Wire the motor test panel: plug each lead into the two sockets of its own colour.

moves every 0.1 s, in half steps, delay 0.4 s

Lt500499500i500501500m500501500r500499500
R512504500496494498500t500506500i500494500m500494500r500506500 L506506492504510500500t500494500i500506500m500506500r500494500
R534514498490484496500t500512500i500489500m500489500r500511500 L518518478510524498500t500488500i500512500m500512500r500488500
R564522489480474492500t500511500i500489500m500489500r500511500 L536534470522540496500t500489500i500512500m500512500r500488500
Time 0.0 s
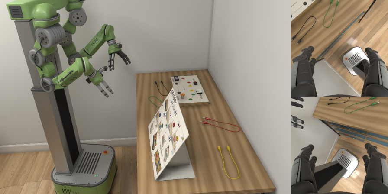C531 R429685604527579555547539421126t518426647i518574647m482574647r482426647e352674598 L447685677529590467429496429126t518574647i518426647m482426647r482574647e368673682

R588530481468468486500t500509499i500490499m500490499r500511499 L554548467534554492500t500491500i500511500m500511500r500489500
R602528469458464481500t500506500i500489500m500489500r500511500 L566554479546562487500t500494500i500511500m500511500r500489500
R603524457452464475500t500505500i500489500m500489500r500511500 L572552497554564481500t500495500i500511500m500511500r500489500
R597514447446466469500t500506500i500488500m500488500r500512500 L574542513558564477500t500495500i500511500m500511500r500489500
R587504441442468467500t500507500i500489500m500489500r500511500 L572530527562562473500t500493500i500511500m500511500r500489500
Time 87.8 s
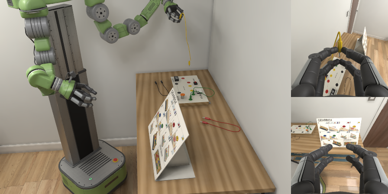C531 R434651510584553509511500401034t518475647i518525647m482525646r482475646e364662565 L550610683540547422411500454006t518511646i518489646m482495646r482506645e470624698

L498498464500506500500 B502502514
L498498464500506500500 B502503515
L498498462500506500500 B502503516
L498498460500506500500 B502503516
L497498458500506500500 B503503517
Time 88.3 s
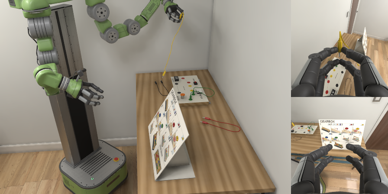C531 R441651513584553513515500401034t518475647i518525647m482525646r482475646e369662564 L550610683540547421411500455006t518511646i518489646m482495646r482506645e470625699

L497496456500508500500 B503503518
L499496454500508500500 B503503519
L499498452500508500500 B502503519
L497498452500508498500 B503503519
L497498450500508498500 B503504520
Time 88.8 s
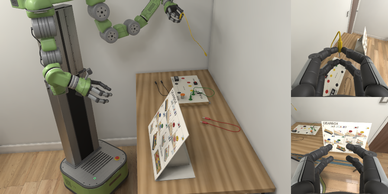C531 R451651518583553518521500402034t518475647i518525647m482525646r482475646e376662565 L550610683540547421411500454006t518511646i518489646m482495646r482506645e470626701

L497498448498508500500 B503504521
L499498448498508500500 B503504522
L499500448500510500500 B503503522
L497498444500510500500 B503504522
Re500498500 L497498444500508500500e512510478 B504504523
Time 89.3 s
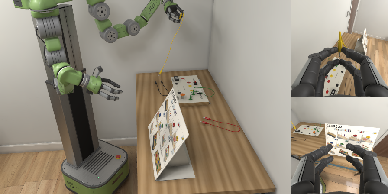C531 R462651524581553524528500404034t518475647i518525647m482525646r482475646e384662565 L550610683540547422411500454006t518511646i518489646m482495646r482506645e470626702

L497496444500508500500 B504504523
L499498442500510500500 B504504524
L499498440500510500500 B503504524
L499498440500510498500 B503504524
L497498440500510498500 B503504524
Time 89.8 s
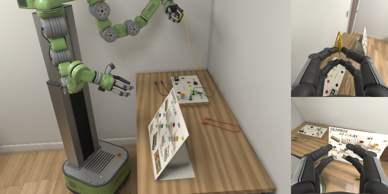C531 R474651532579553531536500407034t518475647i518525647m482525646r482475646e393662567 L550610683540547421411500454006t518511646i518489646m482495646r482506645e470628705

L497498440498510500500 B504504525
L499498438498510500500 B504504526
L499500438500510500500 B504505526
L499498438500510500500 B504505525
L499498438500510500500 B504504525
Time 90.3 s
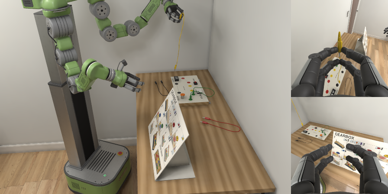C531 R487651541576553537544500410034t518475647i518525647m482525646r482475646e402662569 L550610683540547422411500454006t518511646i518489646m482495646r482506645e469629707

L499498438500512500500 B504504526
L497498436500512500500 B504505526
L497498436500510500500 B503505526
L499498438500510500500 B503504526
L497498438498510498500 B504504526
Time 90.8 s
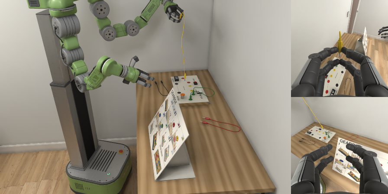C531 R499651553572553545552500415034t518475647i518525647m482525646r482475646e412662573 L550610683540547422411500454006t518511646i518489646m482495646r482506645e469629710

L497498436498510498500e514506476 B504504525
Re504502498 L501498436500510500500e518506476 B504505525
L501498438500510500500 B504505526
L499498440500510500500 B504504526
L497500440500510500500 B503504525
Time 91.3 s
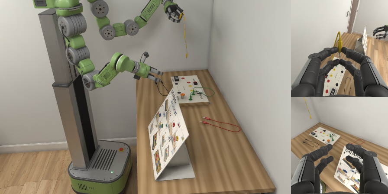C531 R510651566567553551560500420034t518475647i518525647m482525646r482475646e422662577 L549610683540547421411500454006t518511646i518489646m482495646r482506645e468630712

L497496438500510498500 B503504525
L497496438500510498500 B504504525
L497498442500510500500 B504504524
L499500442498510500500 B504504524
L501500442498510500500 B503504524
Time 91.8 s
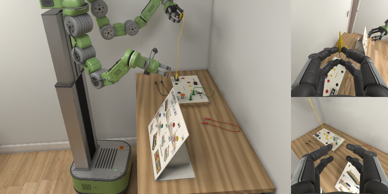C531 R519652578563553557567500426034t518475647i518525647m482525646r482475646e431662582 L550611683540547422411500454006t518511646i518489646m482495646r482506645e468630715

L499498444500510500500 B503504523
L497496444500508500500i499515493 B503504523
L497496446500508500500i499515493 B504504522
L497498446500508500500i499515493 B504504522
L499498448500508500500i499515493 B503504521
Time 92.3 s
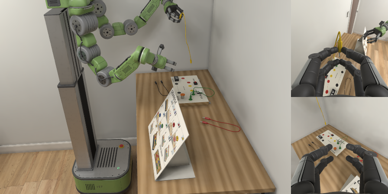C531 R528652593557553563574500433034t518475647i518525647m482525646r482475646e439662588 L550611683540547421411500454006t518511646i518489646m482495646r482506645e467630717

L501500450500508500500i499515493 B503504521
L499498452500508498500i499515493 B503504521
L497498452500508498500i499515493 B503503520
L497498454500508500500i499515493 B503503519
L497498454498508500500i499515493 B503503518
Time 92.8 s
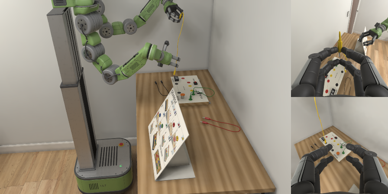C531 R534651607551553567579500439034t518475647i518525647m482525646r482475646e446662594 L550610683541547422411500454006t518511646i518489646m482495646r482506645e466629719

L499498456498508500500i499515493 B503503518
Re502498500 L500500460500506500500i499515493e514502484 B502503518
L498498462500506500500i499515493 B502503517
L498498462500506500500i499515493 B502503516
L498498464500506498500i499515493 B502502515
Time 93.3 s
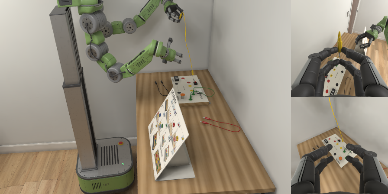C531 R539651619546553571584500445034t518475647i518525647m482525646r482475646e452662600 L550610683540547421411500454006t518511646i518489646m482495646r482506645e465629721

L498498466500506498500i499515493 B502502514
L498498468500506500500i499515493 B502502513
L498498468i499515493 B502503513
L500500472500504500500i499515493 B502502512
L498498476500504500500i499515493 B502502511
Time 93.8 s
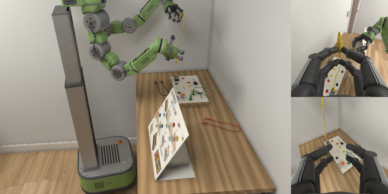C531 R542651629542553574587500450034t518475647i518525647m482525646r482475646e456662605 L550610684541547422411500454006t518511646i518489646m482495646r482506645e464629722

L498498478500504500500i499515493 B502502510
L498498478500504500500i499515493 B501502509
L498498480498504498500i499515493 B501501509
L496498482i498515493 B501501508
L496498484500502500500i498515493 B501501507
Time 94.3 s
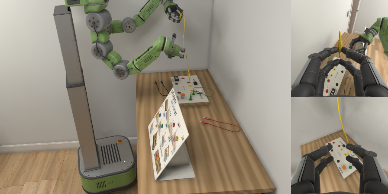C531 R544651637538553576589500454034t518475647i518525647m482525646r482475646e460662609 L550610684541547422411500454006t518511646i518489646m482495646r482506645e464628723

L498500486i498515493 B501501505
L498500490500502500500i498515493 B501501505
L498498492i498515493 B501501504
L498498494500502500500i498515493 B501500503
L496498496i498515493 B500500502
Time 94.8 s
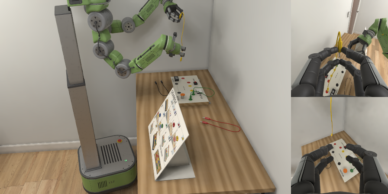C531 R545651643536553577590500457034t518475647i518525647m482525646r482475646e462662612 L549610684541547422411500454006t518511646i518489646m482495646r482506645e463628724

L496498496i498515493
Li498515493
Li498515493
Li498515493
Li498515493
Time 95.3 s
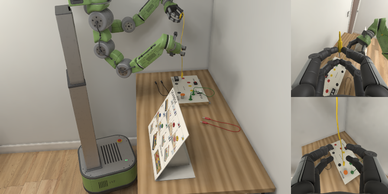C531 R546652645535553577591500458034t518475647i518525647m482525646r482475646e463662613 L550610684541547422411500454006t518511646i518489646m482495646r482506645e463627724

Li498515493
Li498515493
Li498515493
Li498515493
Li498515493
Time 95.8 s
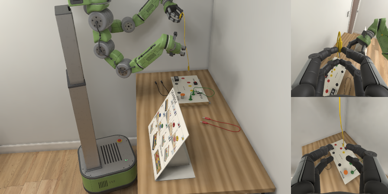C531 R546651645535553577591500459034t518475647i518525647m482525646r482475646e463662613 L549610684541547422411500454006t518511646i518489646m482495646r482506645e463627724

Li498515493
Li498515493
Li498515493
R498502502 Li498515493
R496506500e502508500 Li498515493e504502502
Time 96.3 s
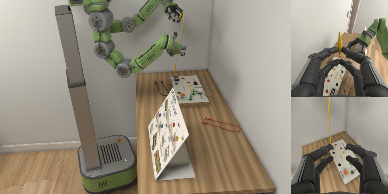C531 R546651645535553577591500459034t518475647i518525647m482525646r482475646e463662613 L549610684541547422411500454006t518511646i518489646m482495646r482506645e463627724

R496512500e502516500 L496496502i498515493e506504502
R498518500e504520500 Li498515493e508506502
R498522502e504524500 Li498515493e510506502
R498528502e502530500 Li498515493e510510502
R496532502e502534500 Li498515493e512510502
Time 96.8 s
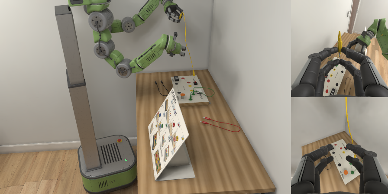C531 R546652645535553577591500459034t518475647i518525647m482525646r482475646e462663613 L550610684541547422411500454006t518511646i518489646m482495646r482506645e463628724

R496534500e502536500 L496496500i498515493e512510502
R496536500e500536500 Li498515493e512510502
R498540500e500536500 Li498515493e510508502
R498540502e498536502 Li498515493e510508502
R498534502e500532500 Li498515493e512510504
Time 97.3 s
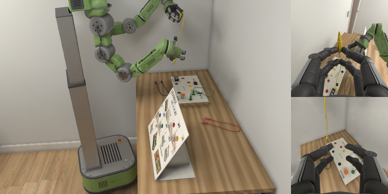C531 R546660645535553577591500459034t518475647i518525647m482525646r482475646e462670613 L550610684541547422411500454006t518511646i518489646m482495646r482506645e465630724

R496530502e500530500 Li498515493e510508502
R496526500e504530498 Li498515493e508506502
R496528500e504530498 Li498515493e508508502
R498528500e504530500 Li498515493e510508502
R498530502e502530500 Li498515493e508506502
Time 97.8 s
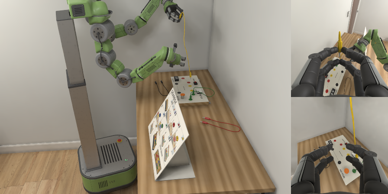C531 R546670645535553577591500458034t518475647i518525647m482525646r482475646e462680614 L549610684541547422411500454006t518511646i518489646m482495646r482506645e467633725

R498526502e502528500 Li498515493e508506502
R496524502e502526500 Li498515493e508506502
R496524500e502526500 Li498515493e506506502
R496524500e502526498 L496500502i498515493e506506502
R498522500e504524498 Li498515493e506506502
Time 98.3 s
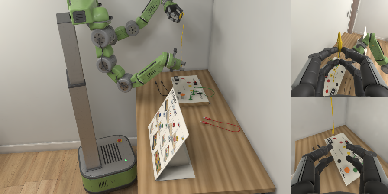C531 R546678645535553577591500458034t518475647i518525647m482525646r482475646e462688614 L549610684541547422411500454006t518511646i518489646m482495646r482506645e469635725

R498518500e504522498 Li498515493e506506502
R498512502e506518498 L498500500i498515493e506504502
R498506502e506514498 Li498515493e504504502
Re504508498 Li498515493e502502502
R496500500 Li498515493
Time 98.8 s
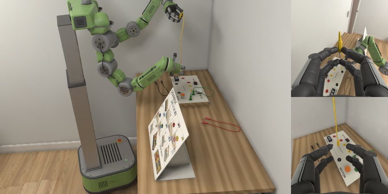C531 R546685645535553577591500459034t518475647i518525647m482525646r482475646e462695614 L549610684541547422411500454006t518511646i518489646m482495646r482506645e471636725

Li498515493
Li498515493
L496500502i498515493
Li498515493
Li498515493
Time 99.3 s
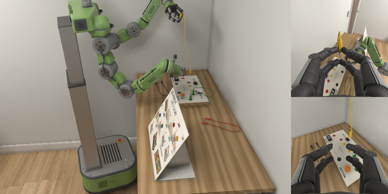C531 R546687645535553577591500458034t518475647i518525647m482525646r482475646e463698613 L550610683541547422411500454006t518511646i518489646m482495646r482506645e472637725

Li498515493
Li498515493
Li498515493
Lt501488495i498515493
Li498515493
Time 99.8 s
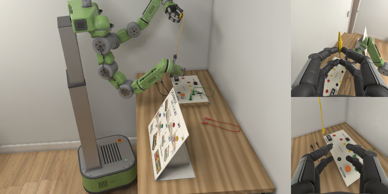C531 R546687645535553577591500459034t518475647i518525647m482525646r482475646e463698613 L550610684541547422411500454006t518511646i518489646m482495646r482506645e471637725

Li498515493
Lt500489495i498515493
Li498515493
Li498515493
Li498515493
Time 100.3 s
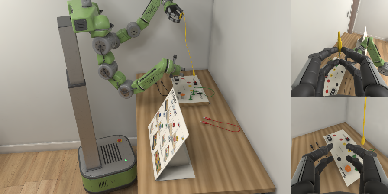C531 R546687645535553577591500459034t518475647i518525647m482525646r482475646e463698613 L550610684541547422411500454006t519511646i518489646m482495646r482506645e471637725

Li498515493
Li498515493
Li498515493
Li498515493
Li498515493
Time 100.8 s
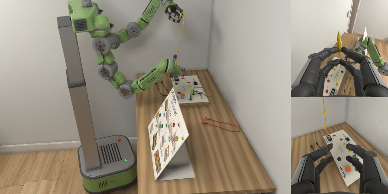C531 R546687645535553577591500459034t518475647i518525647m482525646r482475646e463698613 L550610684541547422411500454006t519511646i518489646m482495646r482506645e471637725

Li499515493
Li499515493
Li499515493
Li499515493
hold
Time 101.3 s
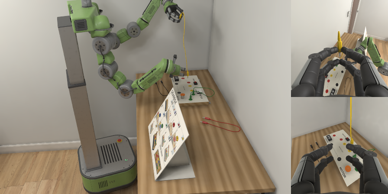C531 R546687645535553577591500459034t518475647i518525647m482525646r482475646e463698613 L550610684541547422411500454006t519511646i518489646m482495646r482506645e471637725

hold
hold
hold
hold
hold
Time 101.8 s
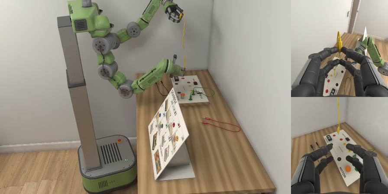C531 R546687645535553577591500459034t518475647i518525647m482525646r482475646e463698613 L550610684541547422411500454006t519511646i518489646m482495646r482506645e471637725

hold
hold
hold
hold
hold
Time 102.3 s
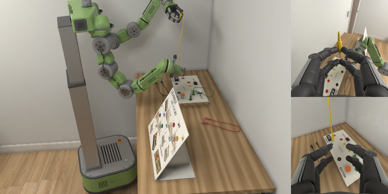C531 R546687645535553577591500459034t518475647i518525647m482525646r482475646e463698613 L550610684541547422411500454006t519511646i518489646m482495646r482506645e471637725

hold
hold
hold
hold
hold
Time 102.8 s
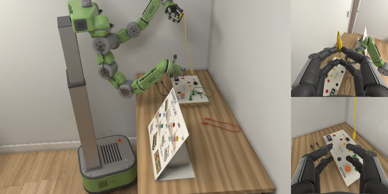C531 R546687645535553577591500459034t518475647i518525647m482525646r482475646e463698613 L550610684541547422411500454006t519511646i518489646m482495646r482506645e471637725

hold
R498514510502500500500t500497500i500503500m500503500r500497500 L496508502
R498532522504500502500t500492500i500508500m500508500r500492500 L496518502
R498548532506500504500 L496536502
R498554536506500504500 L496550502
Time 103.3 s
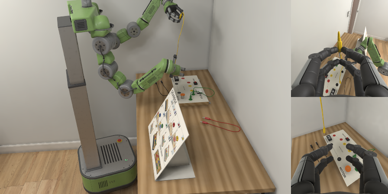C531 R546687645535553577591500459034t518475647i518525647m482525646r482475646e463698613 L550610684541547422411500454006t519511646i518489646m482495646r482506645e471637725

R498558536506500502500 L498564502
R498558538506500502500 L496566500
R498558536506502504500 L496570500
R498558536506502504500 L496568500
R498556536506500502500 L498564502
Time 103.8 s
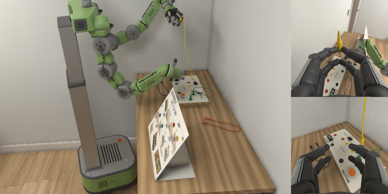C531 R546696651534551579591504459049t518467647i518532647m482532646r482468647e458701616 L549618684541547422411500453006t519511646i518489646m482495646r482506645e470643725

R498552534506500502500 L498556502
R498542526506500502500 L496542500
R498530518504500502500 L496530500
R498516510 L496514500
hold
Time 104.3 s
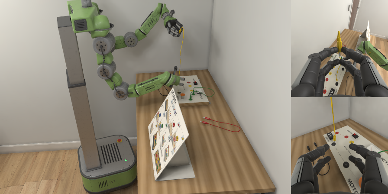C531 R546712661532547582591509459050t518467647i518533647m482533646r482467647e452704619 L549636684541547422411500453006t519511646i518489646m482495646r482506645e465656724

hold
hold
hold
R496498502
R496496504 L498500502
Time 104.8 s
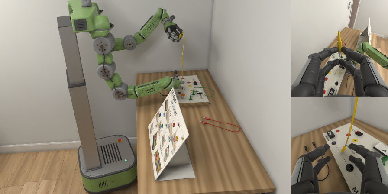C531 R546719665531545583591512459050t518467647i518533647m482533646r482467647e451705620 L549643684541547422411500454006t519511646i518489646m482495646r482506645e463661724

hold
hold
L496498502t499489495i501515493
Li501515493
R502498502500500502500t500503500i500497500m500497500r500503500 Li501515493
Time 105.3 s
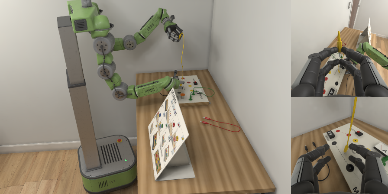C531 R546719665531545583591512459050t518467647i518533647m482533646r482467647e451705620 L549643684541547422411500454006t519511646i518489646m482495646r482506645e463661724

R518496506498500510500t500506500i500491500m500492500r500508500 Li501515493
R534494510496500520500i500495500m500490500r500510500 Li501515493
R546492517494500524500t500506500i500495500m500495500r500505500 Li501515493
R548494523496500524500t500506500i500496500m500496500r500504500 Li501515493
R534496526496500514500t500511497i500484496m500486496r500514496 Li501515493
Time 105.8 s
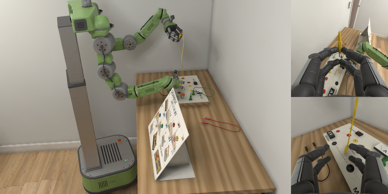C531 R546719666531546583591512459049t518467647i518532647m482533646r482467647e451705620 L549643684541547422411500454006t518511646i518489646m482495646r482506645e463661724

R516496526t500502500i500498500m500498500r500502500 Li501515493
R504496518500500500500i500501501
Ri500505502
Rt500499500
Rt500503500i500497500m500498500r500502500
